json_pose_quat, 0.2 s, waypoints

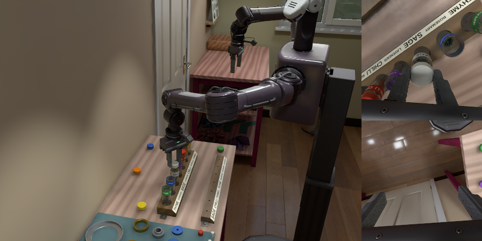R 398 -320 365, 0 0 -100, 0 100 0, 110. L 452 334 140, 0 0 -100, 49 87 0, 34. Base. Camera -45 1392 912, 36 -82 -44, -91 -41 1
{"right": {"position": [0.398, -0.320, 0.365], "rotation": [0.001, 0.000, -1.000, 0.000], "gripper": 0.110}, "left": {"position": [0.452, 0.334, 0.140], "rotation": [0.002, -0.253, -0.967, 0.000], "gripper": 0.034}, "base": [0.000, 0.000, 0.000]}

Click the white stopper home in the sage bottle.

{"right": {"position": [0.397, -0.320, 0.366]}, "left": {"position": [0.450, 0.335, 0.140], "rotation": [0.000, -0.253, -0.967, 0.001], "gripper": 0.000}}
